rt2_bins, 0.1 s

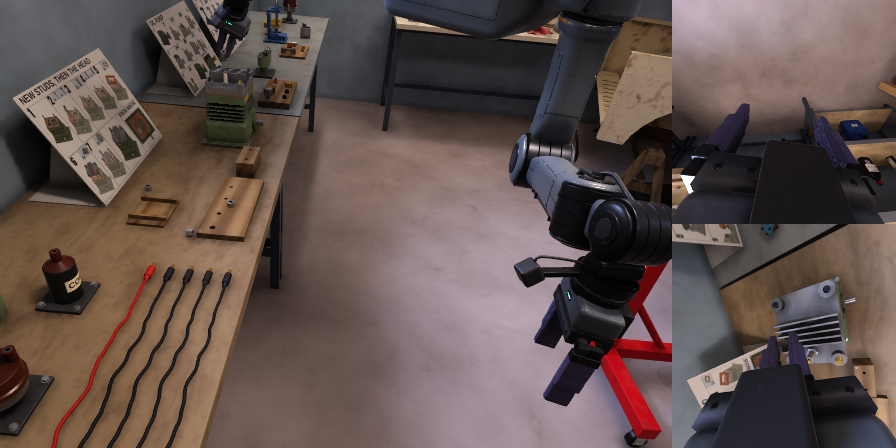R 32 -743 271, 1 -44 -90, -54 75 -37, 16. L 361 441 192, 12 -4 -99, 87 48 9, 94. Base. Camera 880 488 673, -63 -54 -57, -69 72 8

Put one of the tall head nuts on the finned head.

0 124 117 126 144 134 146 255 128 128 128 128 128 128 0 128 128 128
